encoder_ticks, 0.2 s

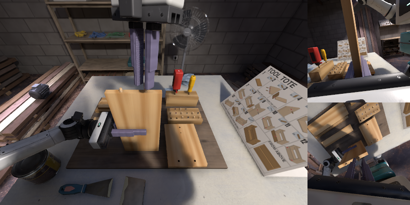R joints 126 5 -95 69 -46 102 105, 393 23 374, -17 5 -98, -60 -80 6, 22. L joints 40 56 -65 104 161 -47 -106, 396 37 172, -1 -100 0, -100 1 0, 15. Torso joints 314. Base. Head 0 43. Camera 153 0 529, 73 0 -68, 0 -100 0
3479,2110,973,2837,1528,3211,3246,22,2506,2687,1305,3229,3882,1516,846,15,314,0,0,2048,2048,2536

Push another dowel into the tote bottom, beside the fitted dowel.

3497,2042,967,2779,1498,3278,3095,22,2507,2688,1305,3229,3882,1516,848,0,313,0,0,2048,2049,2536
